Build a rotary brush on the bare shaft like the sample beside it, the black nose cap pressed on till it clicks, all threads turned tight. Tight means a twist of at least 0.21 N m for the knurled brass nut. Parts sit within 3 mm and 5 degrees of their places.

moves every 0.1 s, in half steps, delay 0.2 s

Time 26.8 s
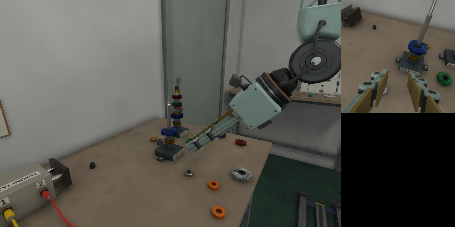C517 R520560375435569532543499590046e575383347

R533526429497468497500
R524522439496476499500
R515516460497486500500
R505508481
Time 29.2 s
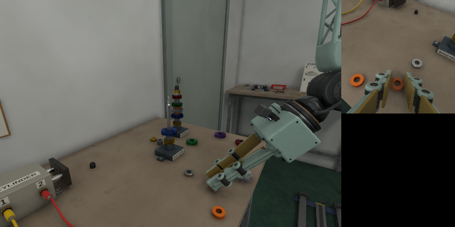C517 R529575356430571509513500599029e591398355

R471420541500516500500
R465420549502522501500
R464422553502526504500
R463424555502530504500
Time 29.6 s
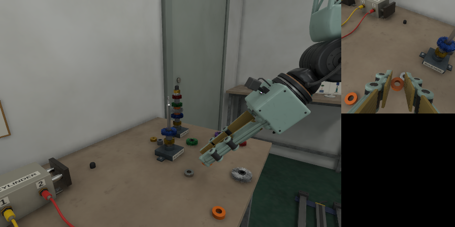C517 R524559363432572515522500597029e582383345

R461424556503532503500
R459424557503532503500
R461424556503532503500
R461424556502530501500
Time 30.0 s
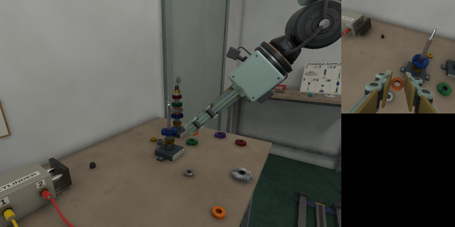C517 R516542375437572530543501590029e568367331

R461424556503528500500
R459428559503526500500
R458444564503522500500
R458464567504516501500
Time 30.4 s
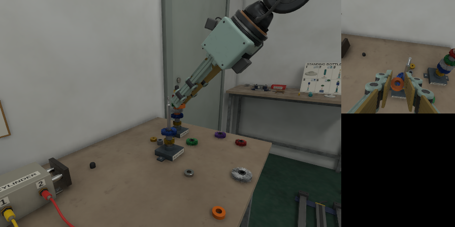C517 R508527386444572541560501580029e555355315

R467484553503508503500
R479498532
R491502514
R499504504
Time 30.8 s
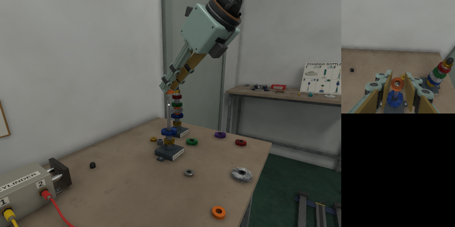C517 R499518400449572548569501573029e547351308

hold
hold
hold
hold
